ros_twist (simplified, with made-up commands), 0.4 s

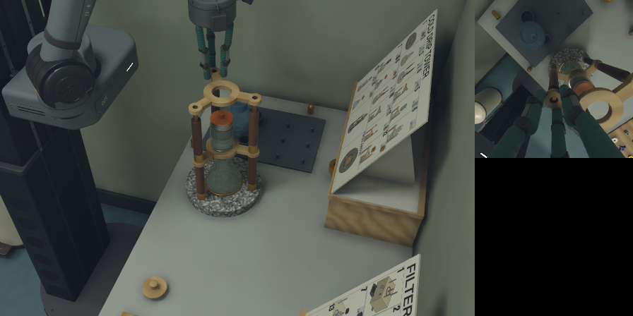R 366 125 1088, 0 0 -100, 100 3 0, 28. Camera 726 -842 1852, -21 67 -72, 95 30 0

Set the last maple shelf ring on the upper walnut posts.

twist: {linear: {x: -0.002, y: 0.000, z: -0.023}, angular: {x: 0.00, y: 0.00, z: 0.00}}
gripper: {position: 0.022}
